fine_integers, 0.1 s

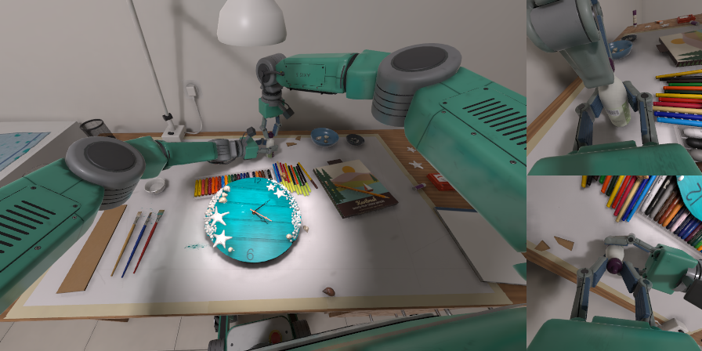R 674 -138 107, 0 0 -100, -29 96 0, 24. L 673 -149 51, 26 -94 -23, -96 -27 0, 27. Base. Head -10 48. Camera 123 -15 496, 66 -11 -74, -17 -99 0
67352,-13779,10738,-4614,31071,-48,2359,67298,-14886,5101,15970,-12098,12679,2655,0,0,0,-1713,8318

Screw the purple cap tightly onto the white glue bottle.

67311,-13794,10076,-4643,31076,-41,46,67305,-14889,5085,15973,-12097,12695,0,11,-12,1,-1712,8318
